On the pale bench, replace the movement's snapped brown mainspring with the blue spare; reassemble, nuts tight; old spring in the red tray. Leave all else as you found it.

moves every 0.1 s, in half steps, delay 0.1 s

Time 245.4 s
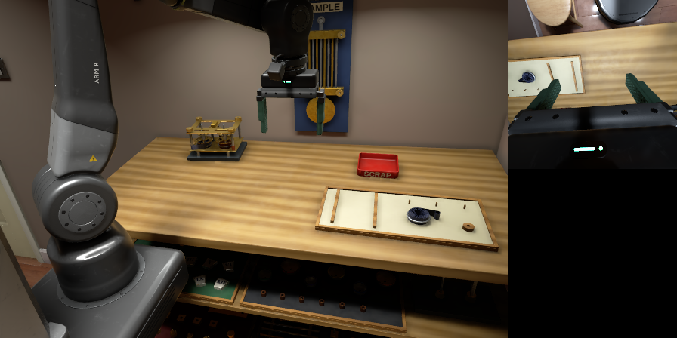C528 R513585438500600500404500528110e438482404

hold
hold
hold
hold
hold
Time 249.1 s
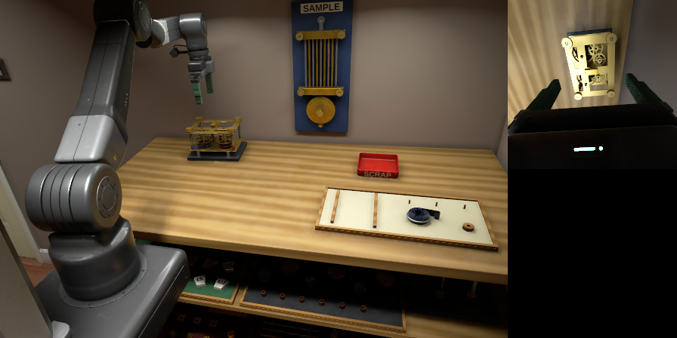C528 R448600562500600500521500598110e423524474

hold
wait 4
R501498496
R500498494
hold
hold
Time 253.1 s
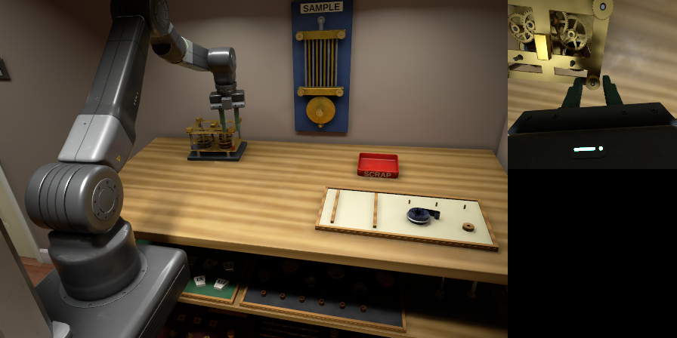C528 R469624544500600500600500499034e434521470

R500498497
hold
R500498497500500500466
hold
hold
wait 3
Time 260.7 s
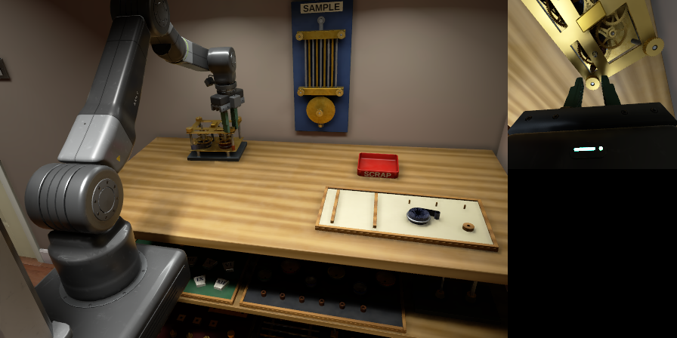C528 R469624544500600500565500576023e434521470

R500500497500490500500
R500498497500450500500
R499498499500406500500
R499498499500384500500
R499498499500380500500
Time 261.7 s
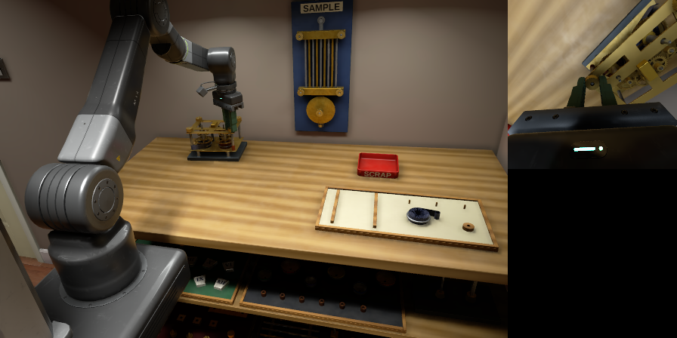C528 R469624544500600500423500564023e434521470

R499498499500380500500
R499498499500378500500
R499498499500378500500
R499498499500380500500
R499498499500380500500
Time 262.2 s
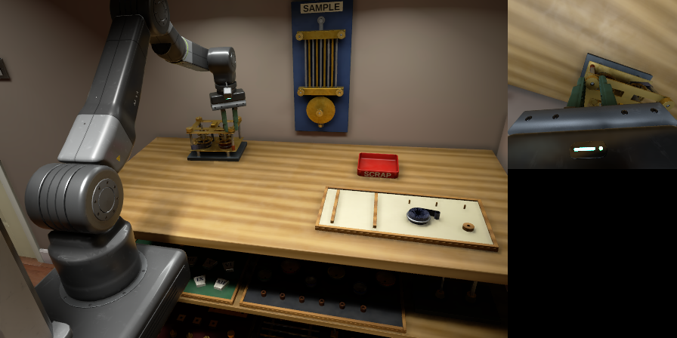C528 R469624544500600500409500458023e434521470

R499498499500378500500
R499498499500378500500
R499498499499380499500
R499498499499380499500
R499498499500378500500
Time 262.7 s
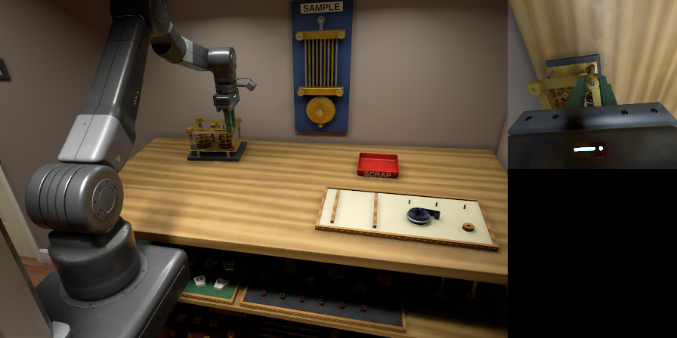C528 R469624544500600500498500400023e434521470

R499498499500378500500
R499498499500380500500
R497498497500388500500
R497498497500428500500
hold
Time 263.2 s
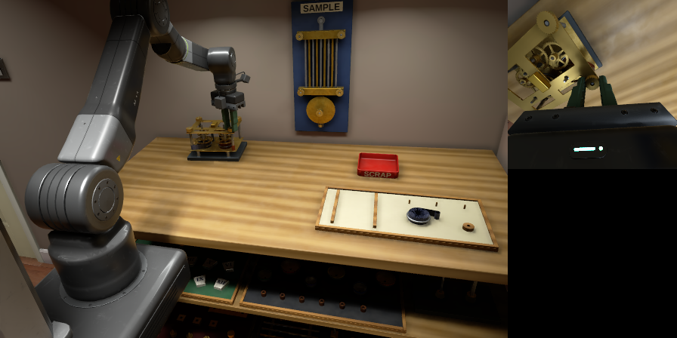C528 R469624544500600500586500449023e434521470

hold
hold
R500500497500500500510
R500500497500500500508
hold
R499498499
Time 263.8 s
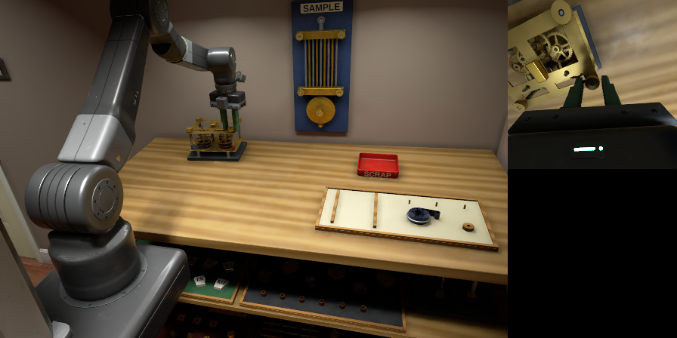C528 R469624544500600500589500454033e434521470

R499498499500528500500
R499498499500576500500
R500498497500608500500
R500498497500618500500
R500498497500620500500
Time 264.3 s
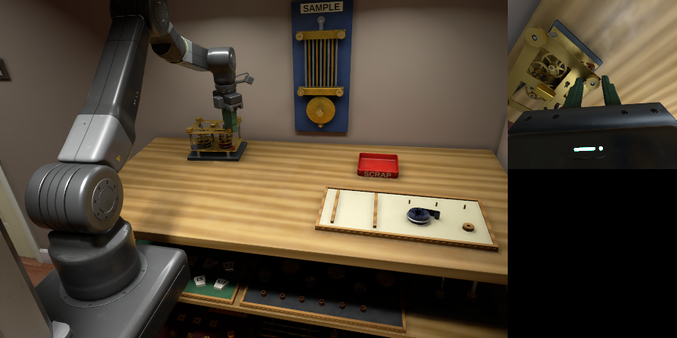C528 R469624544500600500539500408031e434521470

R499498499500622500500
R499498499500622500500
R499498499500620500500
R500498497500620500500
R500498497500620500500
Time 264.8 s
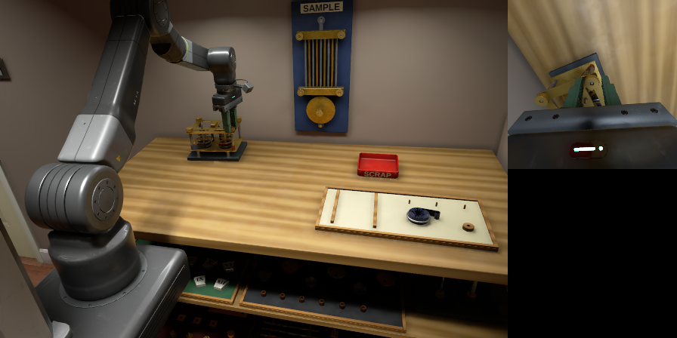C528 R469624544500600500434500425031e434521470

R500498497500622500500
R499500499500622500500
R499500499500620500500
R499498499500620500500
R500498497500620500500
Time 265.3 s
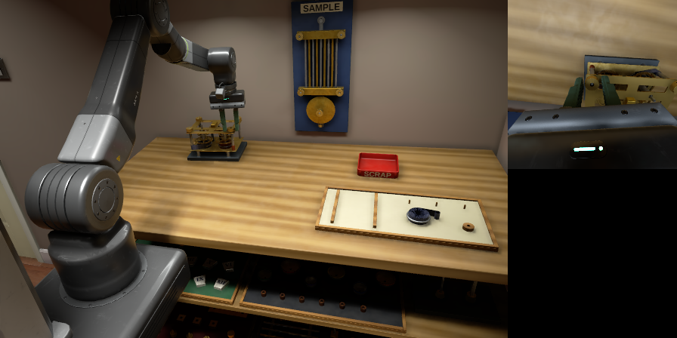C528 R469624544500600500404500527031e434521470

R500498497500620500500
R500498500500622500500
R500498500500622500500
R499498499500620500500
R500498497500620500500
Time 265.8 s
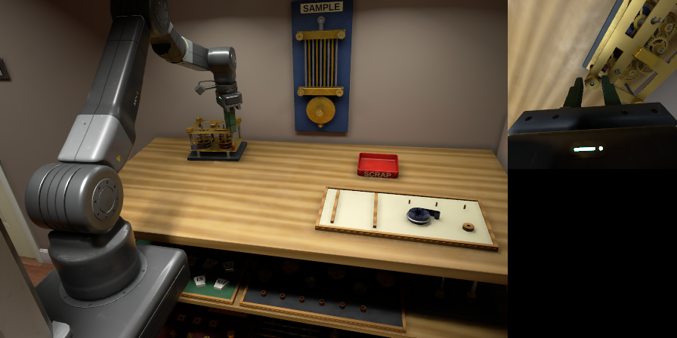C528 R469624544500600500483500599031e434521470

R500498497500620500500
R500500497500620500500
R499500499500594500500
R499498499501546499500
R499498499501512499500
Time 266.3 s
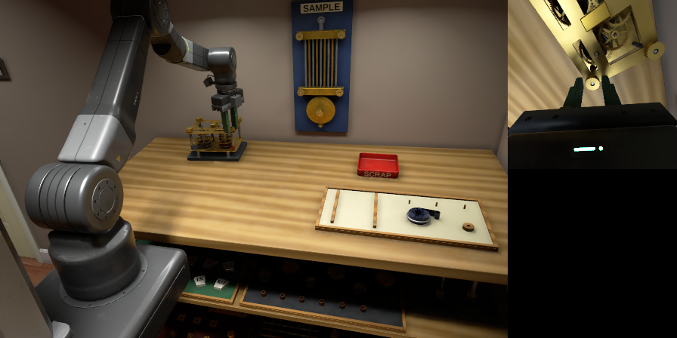C528 R469624544500600500564500577031e434521470

hold
R500498497500500500500
R500498497500500500470
hold
hold
hold
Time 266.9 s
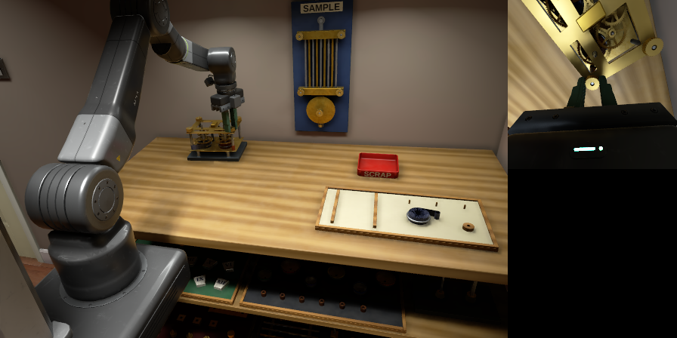C528 R469624544500600500565500576022e434521470

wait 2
R499498499500474500500
R499498499500426500500
R499498499500392500500
R499498499500380500500
R499498499500378500500
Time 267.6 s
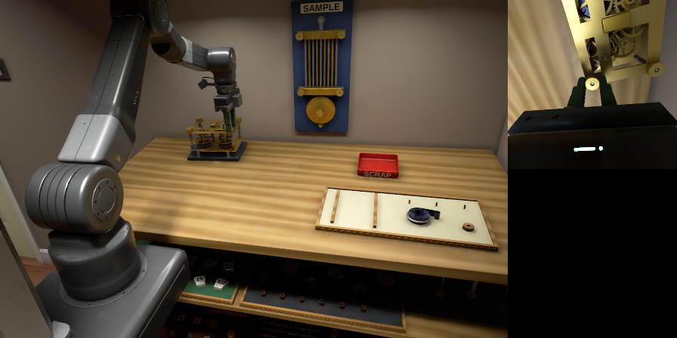C528 R469624544500600500513500599022e434521470

R499498499500380500500
R499498499500380500500
R500498497500378500500
R500498497500378500500
R499498499500380500500
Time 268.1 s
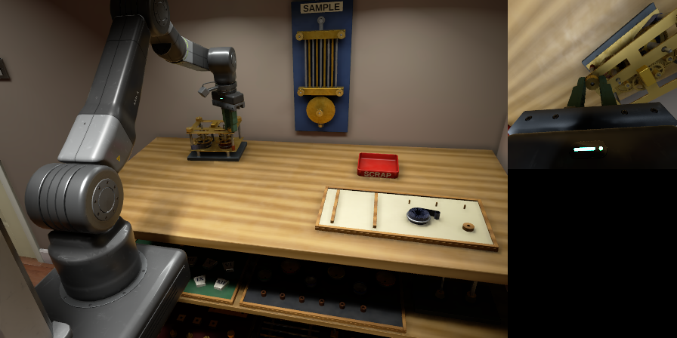C528 R469624544500600500416500554022e434521470

R497498497500380500500
R497498497500380500500
R499498499500378500500
R500498497500378500500
R500498497500380500500
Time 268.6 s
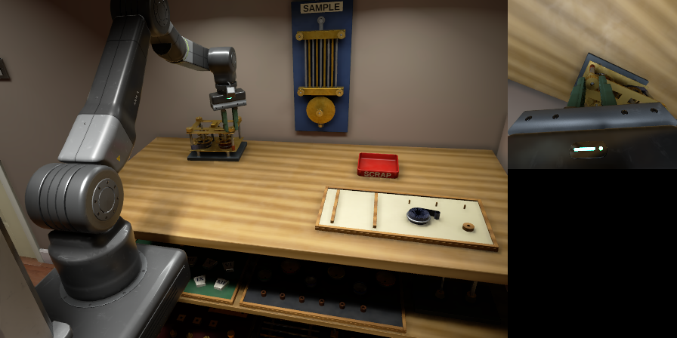C528 R469624544500600500415500448022e434521470

R500498497500380500500
R499498499500378500500
R499498499500378500500
R499498499500380500500
R499498499500380500500
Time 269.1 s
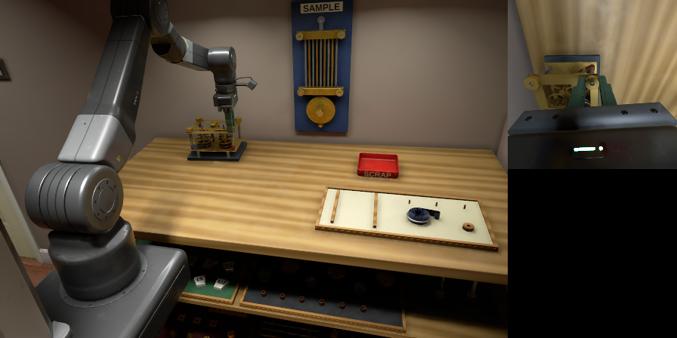C528 R469624544500600500510500400022e434521470

R499498499500380500500
R499498499500378500500
R500498497500406500500
R500498497500454500500
hold
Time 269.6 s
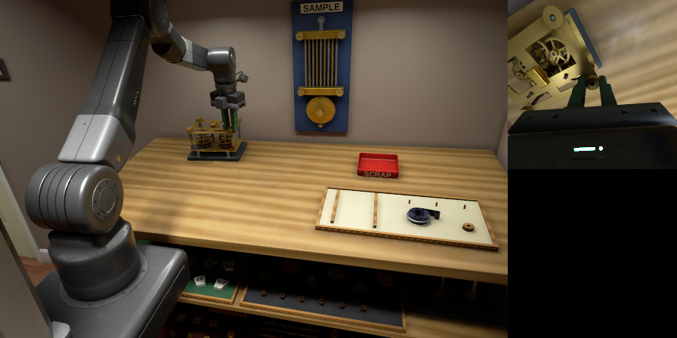C528 R469624544500600500587500452022e434521470

hold
R499498499500500500510
R499498499500500500508
hold
hold
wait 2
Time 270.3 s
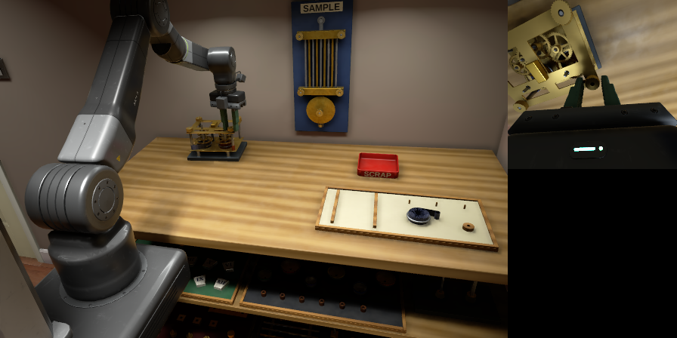C528 R469624544500600500588500453030e434521470

R500498497500508500500
R500498497500550500500
R500498497500594500500
R499498499500616500500
R499498499500620500500
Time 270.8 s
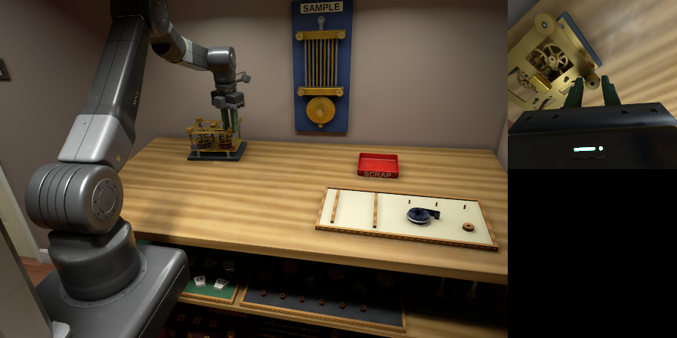C528 R469624544500600500558500419030e434521470

R500498497501620499500
R500500497501620499500
R499498499500622500500
R499498499500622500500
R500498497500620500500
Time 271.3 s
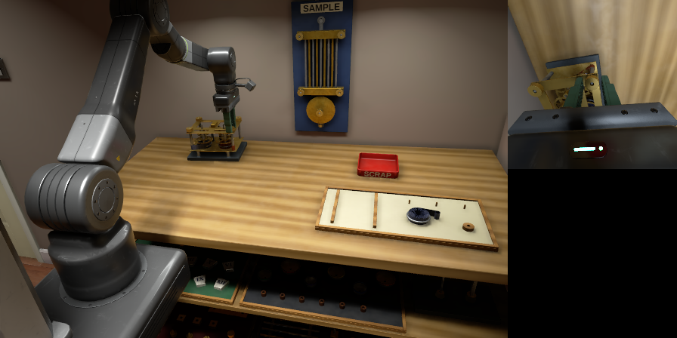C528 R469624544500600500452500413030e434521470

R500498497500620500500
R499498499500620500500
R499498499500620500500
R499498499500622500500
R500498497500622500500
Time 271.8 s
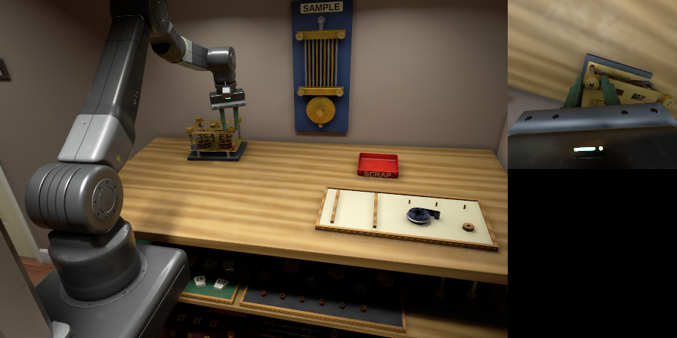C528 R469624544500600500400500505030e434521470

R500500497500620500500
R500500497500620500500
R499498499500622500500
R499498499501622499500
R499498499501620499500
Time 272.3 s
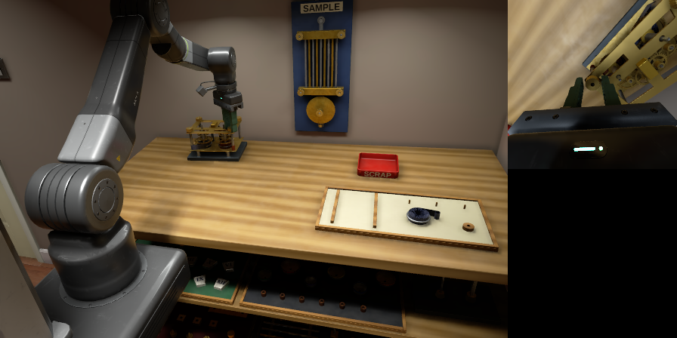C528 R469624544500600500462500592030e434521470

R500498497500620500500
R501498499500620500500
R501498499500612500500
R499498499500572500500
hold
